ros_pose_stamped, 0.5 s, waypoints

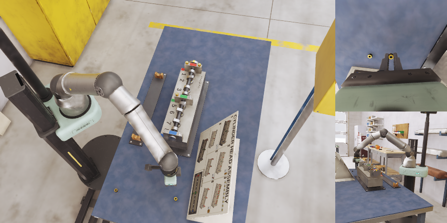R 229 -585 46, 0 0 -100, 53 85 0, 12. Base. Camera 64 -971 1347, 23 46 -86, 83 -55 -7
pose: {position: {x: 0.2290, y: -0.5853, z: 0.0463}, orientation: {x: 0.273, y: 0.962, z: -0.002, w: 0.000}}
gripper: {position: 0.0122}
base: {forward: 0.0000, left: 0.0000, turn_left: 0.000}

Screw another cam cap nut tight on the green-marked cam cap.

pose: {position: {x: 0.2706, y: -0.5493, z: 0.1562}, orientation: {x: -0.137, y: 0.991, z: -0.002, w: 0.000}}
gripper: {position: 0.0004}
